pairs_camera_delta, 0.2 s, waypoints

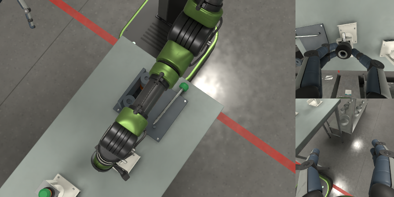R -478 -270 1253, -12 89 44, -99 -14 1, 126, tips 0 -75 146, 12 74 147, -12 74 147. L -102 179 1121, 11 12 99, -76 65 0, 32, tips 0 24 145, 12 -25 146, -12 -26 146. Base. Camera 1309, 0 -21 -98

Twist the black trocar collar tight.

R: position x=+0 y=+1 z=+0 rotation rx=+0.0 ry=+0.0 rz=+0.0 | L: position x=+0 y=-2 z=+0 rotation rx=+0.5 ry=+4.8 rz=+22.0 grip=-15 thumb thumb_x=+0 thumb_y=-14 thumb_z=-5 index index_x=+0 index_y=+12 index_z=-4 middle middle_x=+0 middle_y=+12 middle_z=-4 | base forward=+0 left=+1 turn_left=+0.0
